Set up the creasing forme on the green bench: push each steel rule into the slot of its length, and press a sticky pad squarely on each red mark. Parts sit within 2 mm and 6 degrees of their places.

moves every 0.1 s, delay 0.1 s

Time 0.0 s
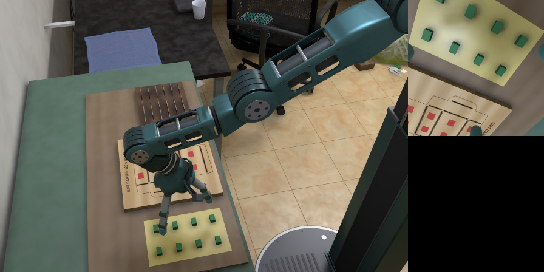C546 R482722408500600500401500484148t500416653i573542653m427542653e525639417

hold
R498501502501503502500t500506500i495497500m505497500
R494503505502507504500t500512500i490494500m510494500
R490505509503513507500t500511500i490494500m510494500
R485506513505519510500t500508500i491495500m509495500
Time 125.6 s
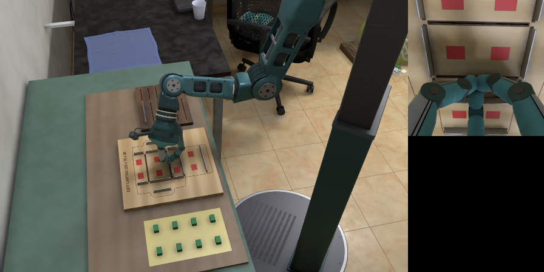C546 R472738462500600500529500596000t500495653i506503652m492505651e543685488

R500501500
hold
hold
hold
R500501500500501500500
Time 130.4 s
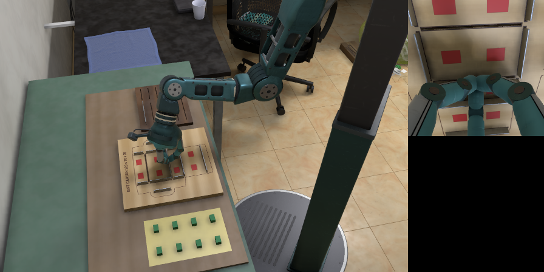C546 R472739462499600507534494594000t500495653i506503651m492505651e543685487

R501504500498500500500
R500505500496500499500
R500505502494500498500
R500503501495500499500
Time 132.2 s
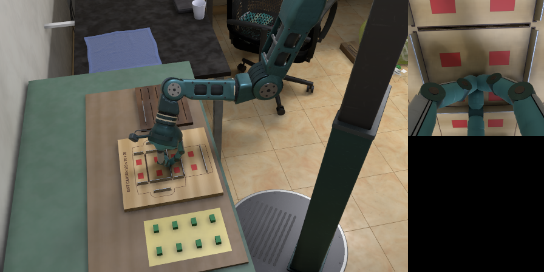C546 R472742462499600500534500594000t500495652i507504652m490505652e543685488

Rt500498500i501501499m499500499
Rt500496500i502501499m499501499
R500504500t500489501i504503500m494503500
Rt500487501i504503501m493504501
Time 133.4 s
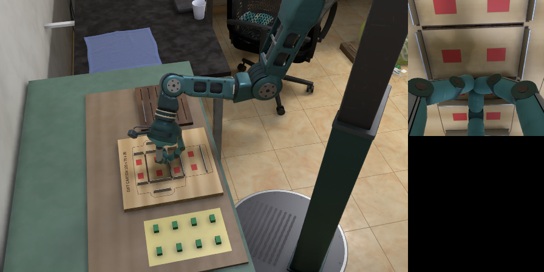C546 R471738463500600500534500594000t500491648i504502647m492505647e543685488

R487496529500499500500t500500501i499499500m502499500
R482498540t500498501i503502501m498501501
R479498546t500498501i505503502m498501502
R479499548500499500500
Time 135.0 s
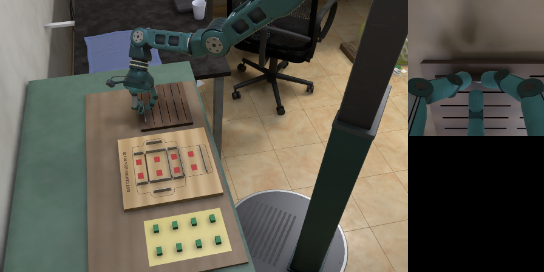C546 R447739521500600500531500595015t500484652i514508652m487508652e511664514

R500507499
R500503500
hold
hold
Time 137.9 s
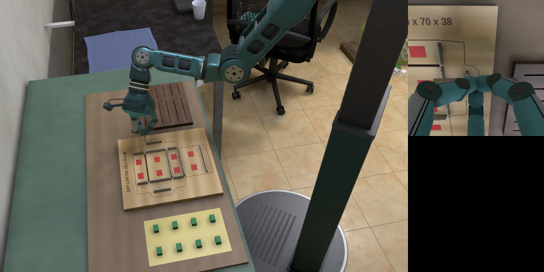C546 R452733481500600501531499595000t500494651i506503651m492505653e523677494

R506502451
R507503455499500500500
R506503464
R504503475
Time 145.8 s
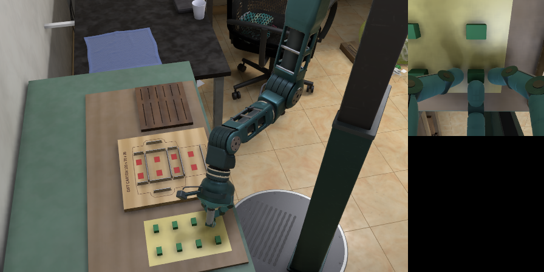C546 R508745415500600500530500595020t500475652i521512652m503498642e557687481

hold
Rt500508500i494497500
hold
hold
Rt500503500
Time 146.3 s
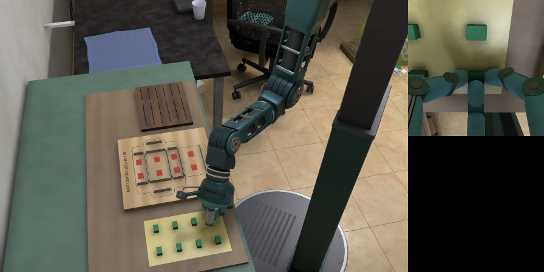C546 R508745415500600500530500595012t500481653i517510653m503498642e557687481

Rt500504500i496498499
Rt500505500i494497499
Rt500506498i493496498
Rt500506497i492495497
R501501501t500506496i491495496
Rt500506495i490494495
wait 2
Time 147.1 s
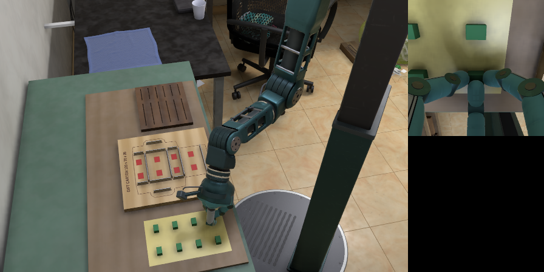C546 R508745415500600500530500595010t500482652i516509653m503498642e557687481

R500495500
R499490500
R498483502
R498480507
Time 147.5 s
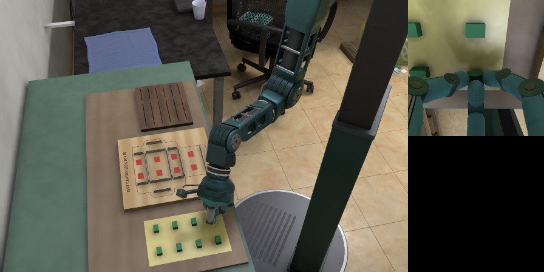C546 R508743415500600500530500595010t500482651i516509653m503498642e557687481

R496485515
R493492523500500499500
R489495535
R487496544
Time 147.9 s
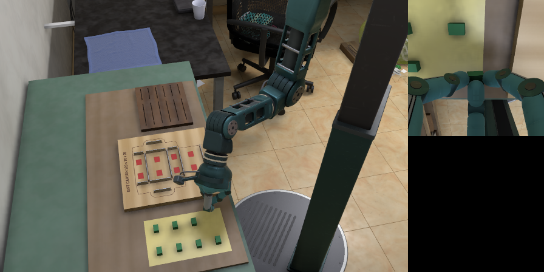C546 R505737425500600500530500595010t500482651i516509653m503498642e559687485

R486497548
R485497548
R485498548
R485499547
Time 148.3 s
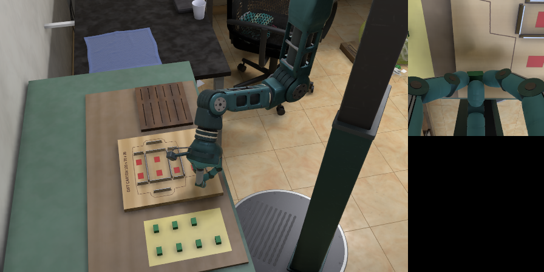C546 R499736445500600499530500595010t500482651i516509653m503498642e563688490

R486501548
R485501547
R486502544
R488502539
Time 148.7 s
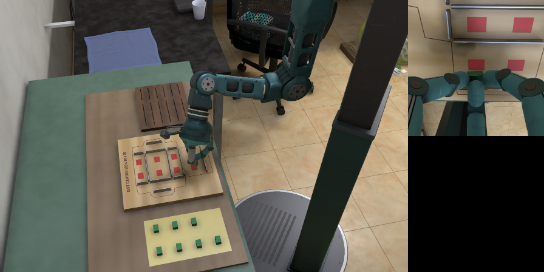C546 R493736464500600499530501595010t500482651i516509653m503498642e563688491

R491503530
R494504520
R497507509
R499509503
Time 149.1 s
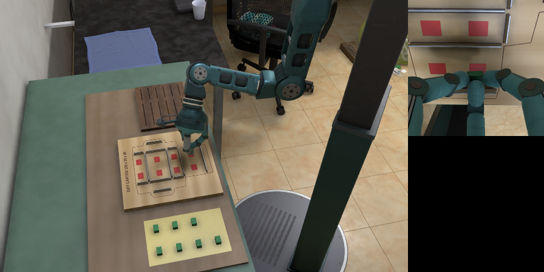C546 R491737473501600500530500595010t500482651i516509653m503498642e562688491

hold
R500502500
hold
hold
R500503499500503501500
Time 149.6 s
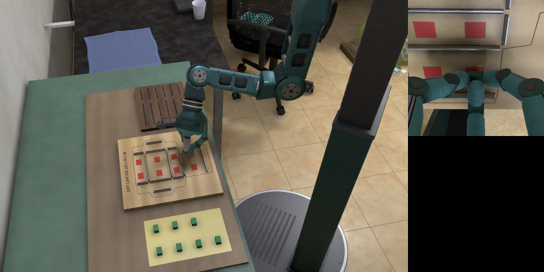C546 R491740474501600500530500595010t500482651i516509653m503498642e562688491

R500505499500505501500
R501505499
R501504500
R501504500
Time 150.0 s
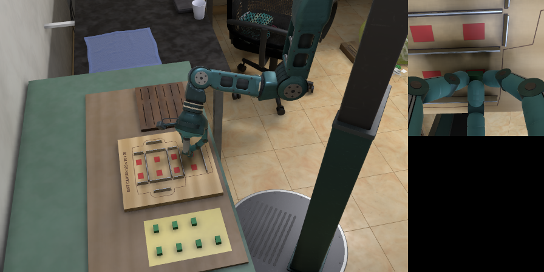C546 R491741473500600500534500594010t500482651i516509653m503498642e563688491

R500504500
R500504500
Rt500501503i500500499
hold
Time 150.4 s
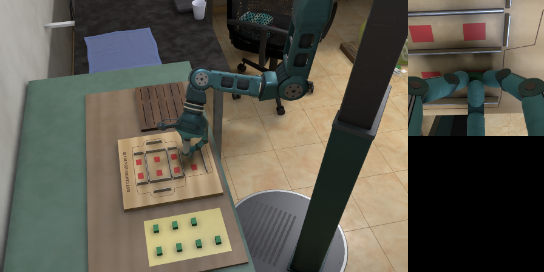C546 R491742473499600500534500594011t500481652i516509652m503498642e563688491

Rt500503503
Rt500492502i506503500
Rt500487500i508504499
Rt500491497
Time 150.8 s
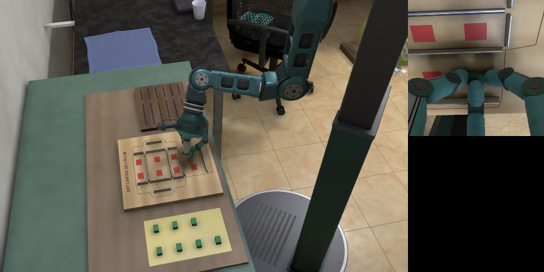C546 R491742473499600500534500594014t500480654i519511652m503498642e563688491

Rt500491497i503502500
Rt500491497i499500501
Rt500498501i498499501m499500502
Rt500503502m499501503
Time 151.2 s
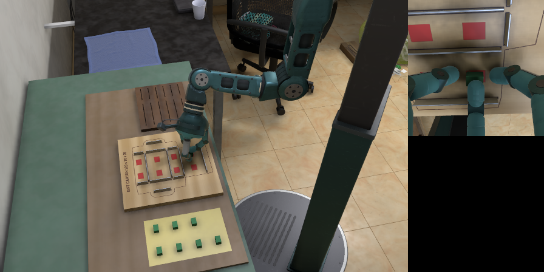C546 R491742473500600500534500594026t500468651i523513652m504498641e563688491

Rt500505502
Rt500504501m498501504
Rm497502504
Rm496502504
Ri499500500m495503503
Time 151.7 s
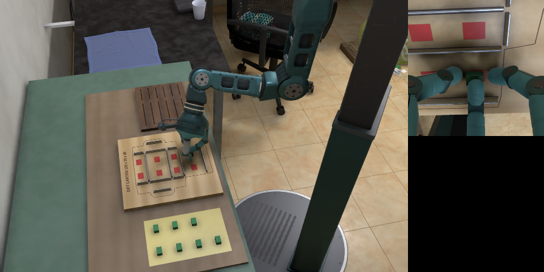C546 R491742473499600500534500594021t500473653i522513652m504498643e563688491

hold
R499502500m494503503
R500500500m494503503
R500498500m495503503
R501498500500501499500m497502503
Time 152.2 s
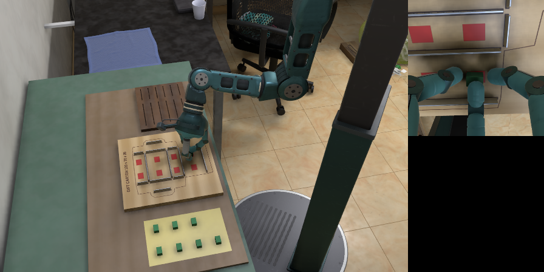C546 R491742473500600500534500594019t500473653i521512652m502499643e563688491

R502499499m500500501
R502500499500501500500m504498499
Rm507496497
Rm507496496
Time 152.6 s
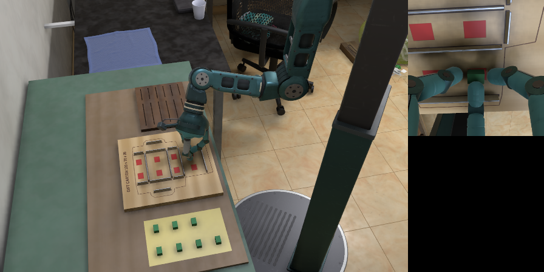C546 R491742473500600500536500593020t500473653i521512652m503498643e564688491

Rm502499498
Rt500509499i494497500m498501500
hold
hold
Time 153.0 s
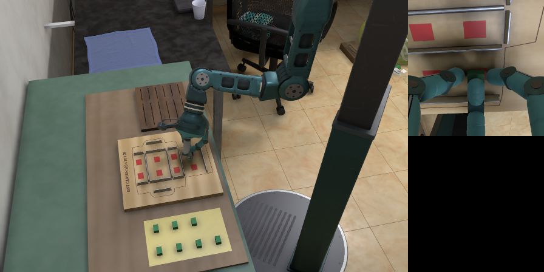C546 R491742473500600500536500593016t500478653i519511652m505497641e564688491

Rt500503500
Rt500504499i496498499
Rt500505499i494497499
Rt500506498i493496499
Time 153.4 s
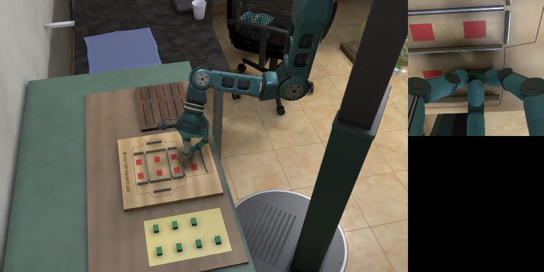C546 R491741473500600500536500593012t500481653i517510653m504498642e564688491

Rt500507497i492495497
Rt500507496i491495496
Ri491495495
hold
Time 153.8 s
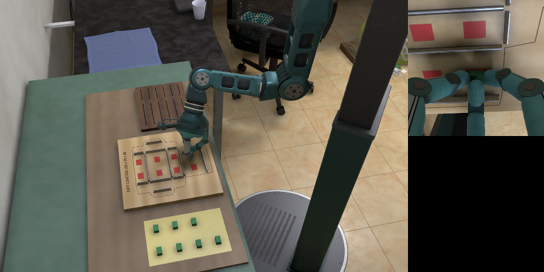C546 R491741473500600500536500593011t500482652i516509654m504498642e564688491

hold
hold
R500498500
R500496500
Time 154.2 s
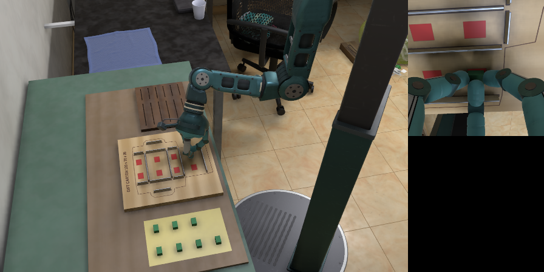C546 R491741473500600500536500593011t500482652i516509653m504498642e564688491

R499495501500497500500
R498496502500494500500
hold
R500499500
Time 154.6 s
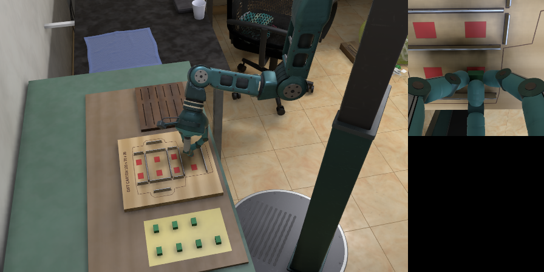C546 R491740474500600500531500595011t500482652i516509653m504498642e562688491

hold
hold
R500502500
R500505500
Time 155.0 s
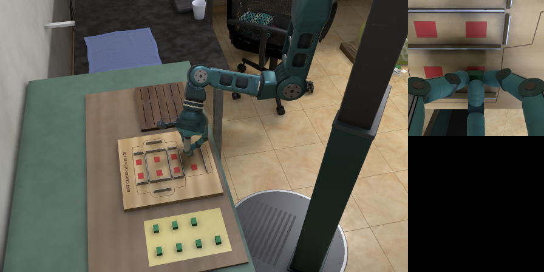C546 R491740473500600500531500595011t500482652i516509653m504498642e562688491

R500505500
R500504500
R500504500
R500504500
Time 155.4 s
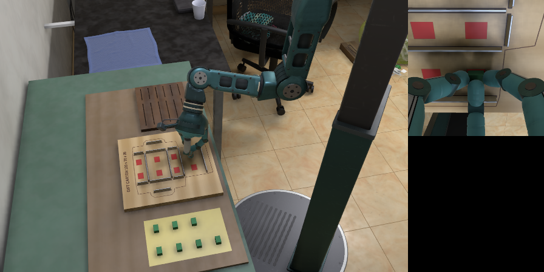C546 R491742473500600500531500595011t500482652i516509653m504498642e562688491

hold
hold
Rt500493500i506503500
Rt500488500i508504500
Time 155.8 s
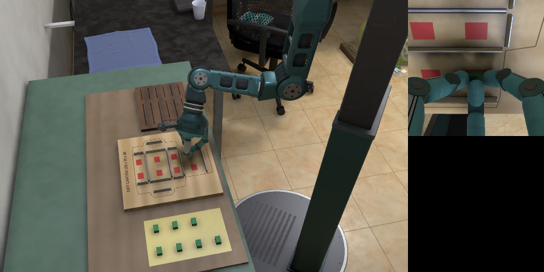C546 R491742473500600500531500595011t500482652i516509653m504498642e562688491

R500502500t500488499i507504499
Rt500495500i505503500m499501501
Rt500503501i500500501m498501502
Rt500505501i498499501m498501503
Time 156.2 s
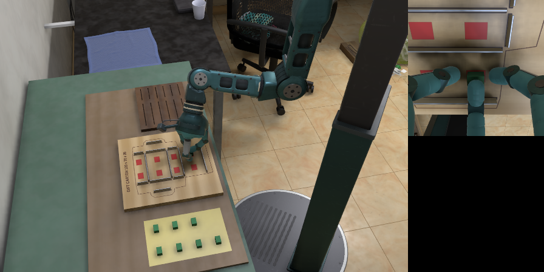C546 R491742473500600500531500595024t500471652i523513652m504498641e562688491

Rt500505500m497502503
Ri496498500m497502504
Rm496502504
Ri499500500m496503504
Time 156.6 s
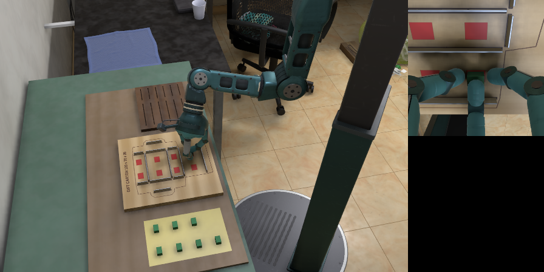C546 R491742473500600500531500595018t500476652i520512653m504498642e562688491

Rm495503504
hold
Rm494503503
R501497500
R501491499
R501487497i501500500m497501501
R502487493t500499501i501501500m503499499
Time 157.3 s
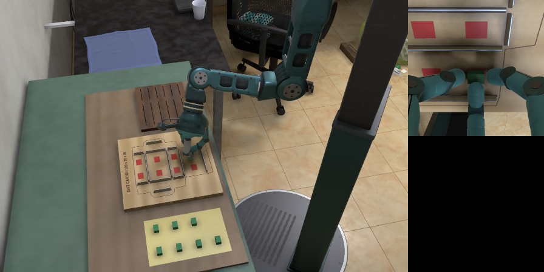C546 R491740473500600500531500595015t500476652i520512653m499500645e562688491

R504491485m504498498
R507496475t500499500i501501500m504498498
R511498462
R514499452t500499500
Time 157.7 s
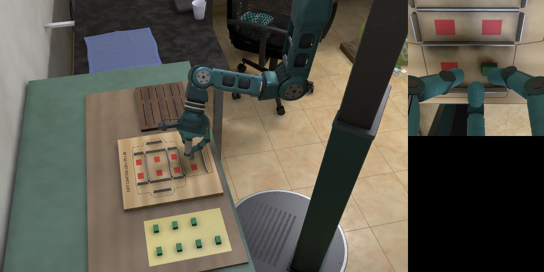C546 R493737467500600500531500595018t500475653i521512653m502499643e563688491

R515500447
R515501446
R514501446
R514502447
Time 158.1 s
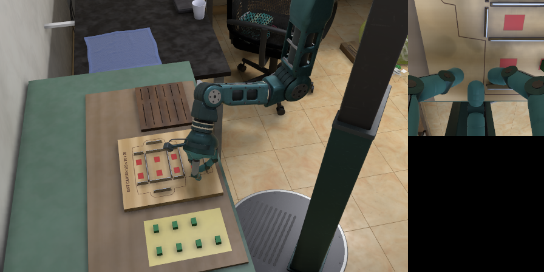C546 R498737446500600501531499595019t500475653i522512653m503498643e563688490

R515502447
R515503447
R515504447
R515505448
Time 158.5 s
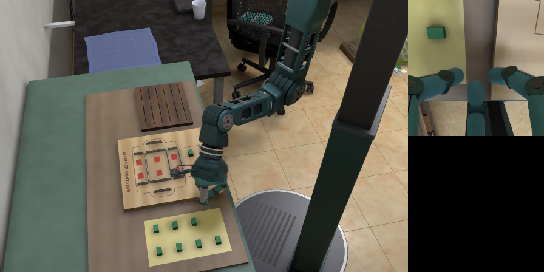C546 R505738421500600501531499595019t500475653i522512653m503498643e557687482

R514505452
R512505457
R509504468
R506504478
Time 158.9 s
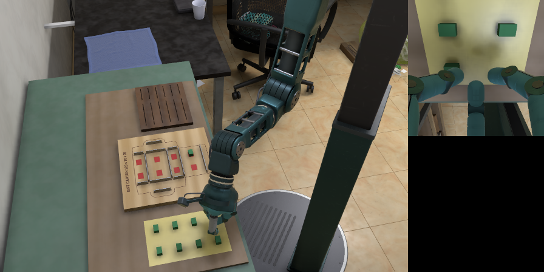C546 R510740404500600501531499595019t500475653i522512653m503498643e553685474

R503507490
R501511497
R500512500
R500509501
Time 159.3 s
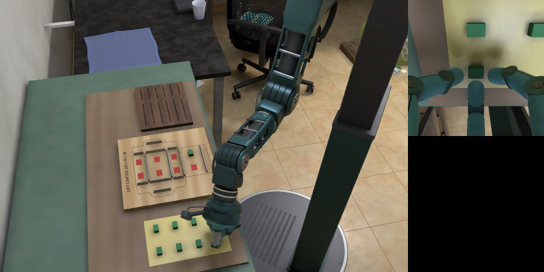C546 R511743398500600500531500595019t500475653i522512653m503498643e552684470

R500505500
hold
hold
hold
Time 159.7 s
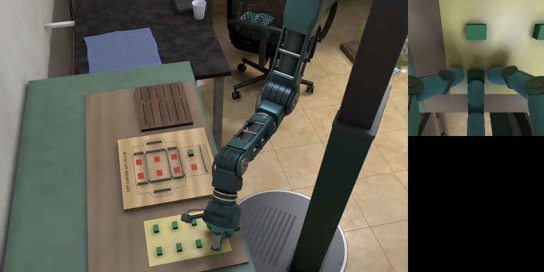C546 R511746398500600500531500595019t500475653i522512653m503498643e552684470

Rt500508500i494496500
hold
hold
Ri497498499
Rt500504499i496498498
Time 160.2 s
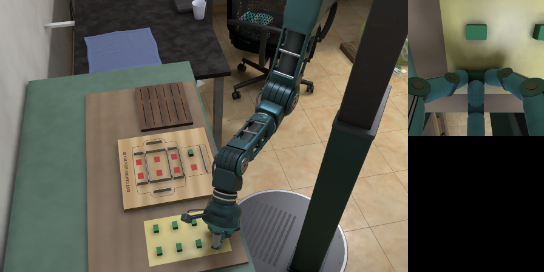C546 R511746398500600500531500595012t500481653i517510654m503498643e552684470

Rt500505498i494497497
Rt500506497i493496496
Rt500506496i492495495
Ri491495495
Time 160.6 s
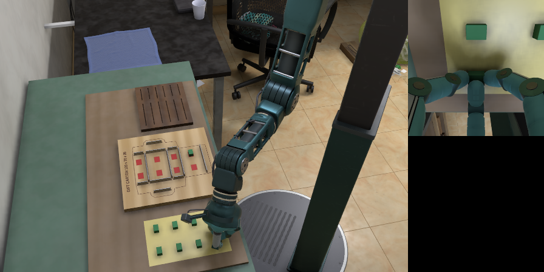C546 R511746398500600500531500595011t500482653i516509653m503498643e552684470

hold
hold
R500495500
R500489501
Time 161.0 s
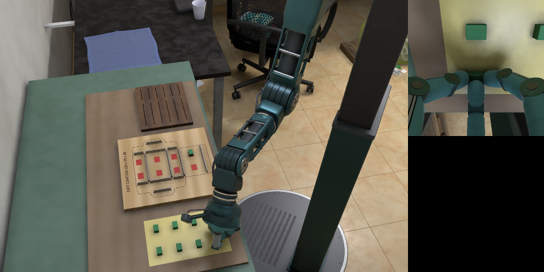C546 R511746398500600500531500595011t500482652i516509652m503498642e552684470

R499483503
R498480507
R496485516
R493492525
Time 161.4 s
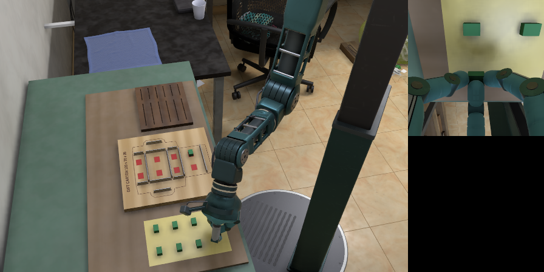C546 R511738400500600500531500595011t500482652i516509652m503498642e552684471

R489496537
R486496546
R485496551
R485497551
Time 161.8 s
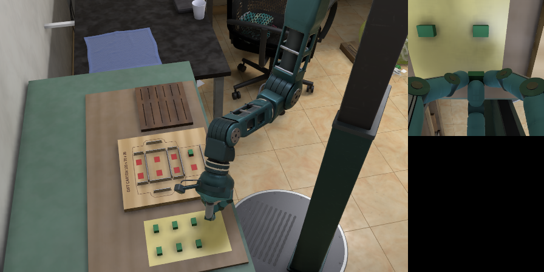C546 R505736419500600500531500595011t500482652i516509652m503498642e557687482

R485499551
R485500550
R485501551
R485501550
